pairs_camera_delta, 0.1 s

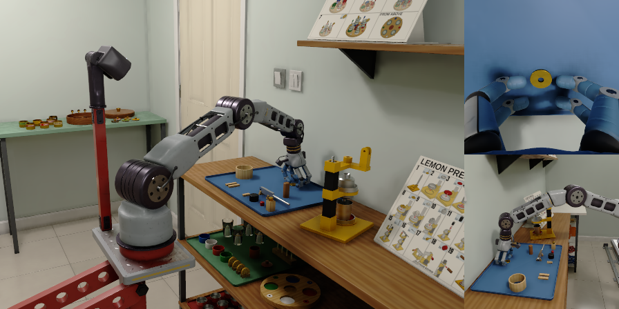R 276 126 1924, 13 93 34, -49 -24 84, 41, tips 19 -29 130, 18 28 130, -18 29 130, -18 -28 131. Base. Camera 1449, 1 -96 -26

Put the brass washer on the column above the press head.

position x=+0 y=+3 z=+1 rotation rx=-0.1 ry=+0.0 rz=-0.1 grip=-8 thumb thumb_x=+0 thumb_y=+5 thumb_z=+0 index index_x=+0 index_y=-4 index_z=+1 middle middle_x=+0 middle_y=-5 middle_z=+0 ring ring_x=+0 ring_y=+5 ring_z=+0 | base forward=+0 left=+0 turn_left=+0.0
